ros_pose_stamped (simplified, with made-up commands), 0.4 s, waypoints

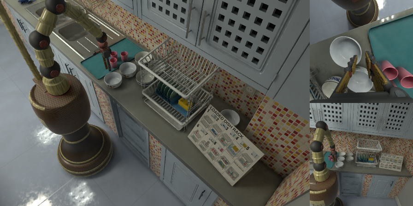R 443 -41 116, -4 -12 -99, 26 96 -12, 28. Base. Camera -260 -1282 1424, 43 44 -79, 71 -70 0
pose: {position: {x: 0.4433, y: -0.0410, z: 0.1163}, orientation: {x: -0.131, y: -0.989, z: 0.060, w: 0.011}}
gripper: {position: 0.0282}
base: {forward: 0.0000, left: 0.0000, turn_left: 0.000}

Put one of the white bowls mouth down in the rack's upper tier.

pose: {position: {x: 0.4423, y: -0.0478, z: 0.0602}, orientation: {x: -0.131, y: -0.989, z: 0.060, w: 0.012}}
